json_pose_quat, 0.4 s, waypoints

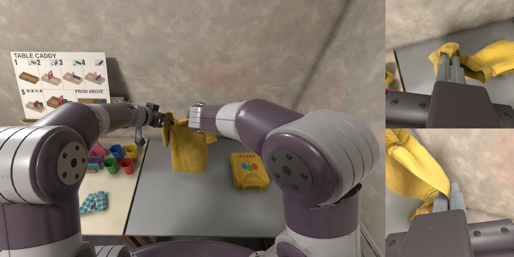R 527 -30 1238, 76 -4 -65, 61 -33 72, 7. L 539 117 1230, 69 -35 -64, -47 -88 -2, 4. Base. Camera 24 1 1669, 72 0 -69, 0 -100 0
{"right": {"position": [0.527, -0.030, 1.238], "rotation": [0.256, 0.746, 0.519, 0.329], "gripper": 0.007}, "left": {"position": [0.539, 0.117, 1.230], "rotation": [0.097, 0.877, -0.222, 0.416], "gripper": 0.004}, "base": [0.000, 0.000, 0.000]}

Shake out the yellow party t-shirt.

{"right": {"position": [0.530, -0.031, 1.257], "rotation": [0.274, 0.682, 0.619, 0.276], "gripper": 0.005}, "left": {"position": [0.537, 0.118, 1.219], "rotation": [0.107, 0.874, -0.239, 0.409], "gripper": 0.019}}
